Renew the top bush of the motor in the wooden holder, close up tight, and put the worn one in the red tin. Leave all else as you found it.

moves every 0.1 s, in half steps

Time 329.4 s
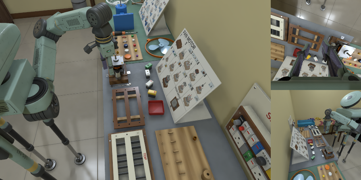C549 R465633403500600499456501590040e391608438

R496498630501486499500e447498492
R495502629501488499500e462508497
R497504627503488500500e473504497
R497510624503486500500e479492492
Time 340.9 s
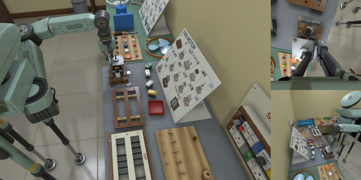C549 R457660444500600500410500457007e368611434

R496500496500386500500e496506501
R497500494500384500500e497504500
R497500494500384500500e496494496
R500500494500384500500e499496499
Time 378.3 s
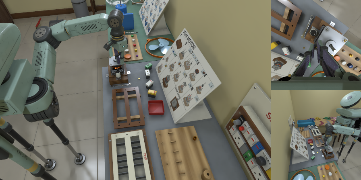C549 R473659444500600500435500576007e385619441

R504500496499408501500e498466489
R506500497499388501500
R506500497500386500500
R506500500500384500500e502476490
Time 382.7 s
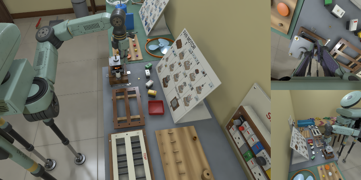C549 R476659446500600500560500420008e388619442

hold
R500500500500500500497
R500500500500494500500
R499500501500460500500
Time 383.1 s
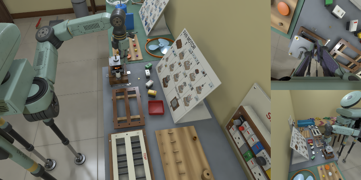C549 R476659446500600500565500424007e388619442

R497500503500422500500
R497500503500406500500
R496500501500404500500
R496500501500402500500
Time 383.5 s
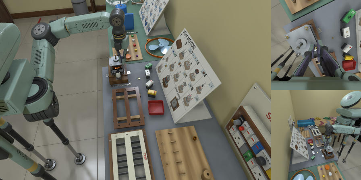C549 R475659446501600500599499484007e386614440

R496500501500410500500
R496498501500442500500
R499494501
R500496500
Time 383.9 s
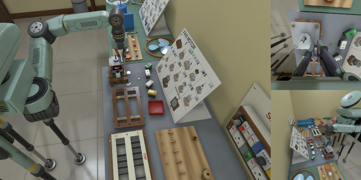C549 R474659446501600500598499519007e385609438

hold
hold
hold
R500488500e504504502
R501478501500506500500e508508503
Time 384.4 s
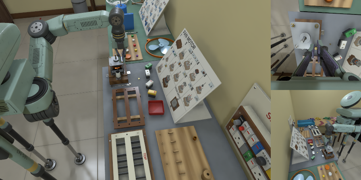C549 R474658446500600500598500518007e385610438

R513478502500536500500e519510507
R525484504501568501500e532516511
R541496506501592501500
R551512508500602500500
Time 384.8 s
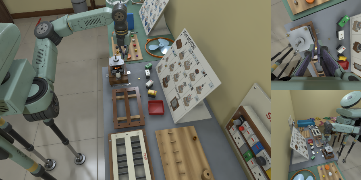C549 R480654447500600500596500473007e392613440

R556528508500606500500
R559542509500610500500
R555564507500604500500e549540509
R549580507501598499500e539542508
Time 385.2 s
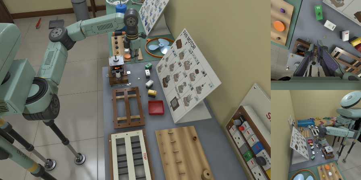C549 R492664449499600499547500412007e404622443

R538590506501580499500
R525592504501562499500
R514576501500542497500
R506556500500524497500
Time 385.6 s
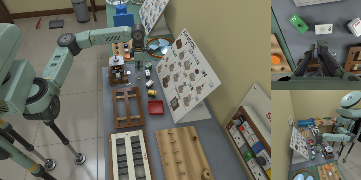C549 R498680449499600500504500400007e409632444

R500538500501510499500
R500528500
R500514500500500500500
R499504501500500500507
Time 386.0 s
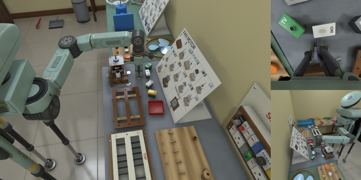C549 R498688449500600500496500400007e408635445

hold
hold
hold
hold
hold
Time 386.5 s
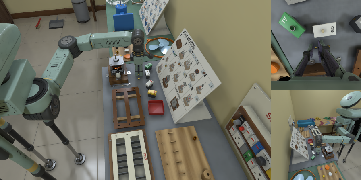C549 R498688450500600500496500400014e408635445

R501490499
R501476499
R500462500
R499450501500502500500
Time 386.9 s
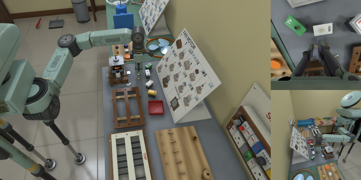C549 R498682449500600500496500400014e408633444

R494428503500520500500
R487412506500542500500
R471406516500570500500e482440489
R455412522499596501500e469446490
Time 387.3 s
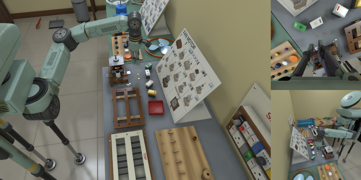C549 R494663452500600500456500410014e406623443

R446428527499608501500e462458491
R443448530500610500500e455468492
R439460531500612500500e451486496
R440472530500612500500e453492496
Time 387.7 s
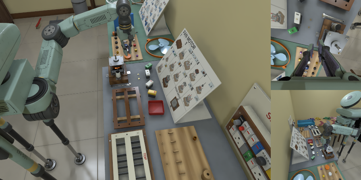C549 R481652458501600500404501471014e397616441

R446490527500612500500e456494496
R455504522501604501500e465508500
R472520514501570501500e479516503
R491528505499532501500e487508501
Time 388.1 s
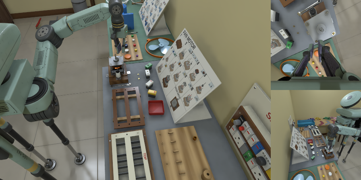C549 R473654462501600500406500534014e389618441

R499520501499512501500e496498498
hold
hold
hold
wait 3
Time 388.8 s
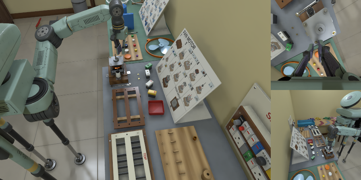C549 R473656462500600500407500536014e388617441

R500510500500498500500
R500520500
R500524500500498500500
R500520500
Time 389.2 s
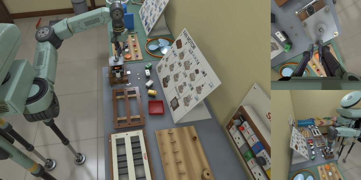C549 R473659462500600500406500535014e388619441

hold
hold
R500500500500500500486
hold
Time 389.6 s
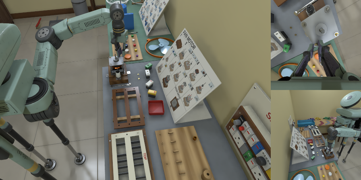C549 R473660462500600500406500535013e387620442

hold
R500502500
hold
hold
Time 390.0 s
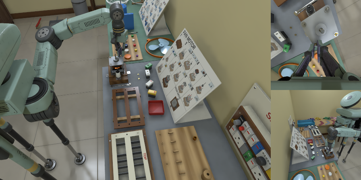C549 R473660462500600500406500535007e387619442

hold
hold
hold
hold
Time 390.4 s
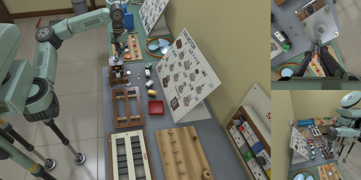C549 R473660462500600500406500535007e387619442

R500502500500474500500
R497502500500442500500
R496502501500416500500
R494502500500396500500
